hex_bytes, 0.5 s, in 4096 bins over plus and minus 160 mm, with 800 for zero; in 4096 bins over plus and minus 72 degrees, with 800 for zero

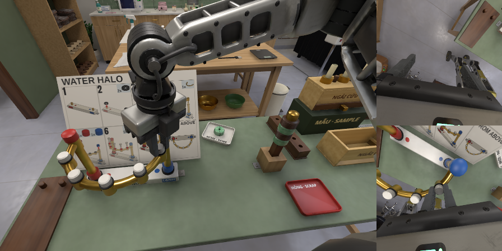R -64 288 257, -6 100 6, 68 0 74, 20. L -536 195 17, 0 100 0, 92 0 39, 110. Base. Head -23 41. Camera 1344, 0 66 75, 100 0 0

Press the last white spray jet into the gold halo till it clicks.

8127F9780800800800B03800800800800800800000800800800800800
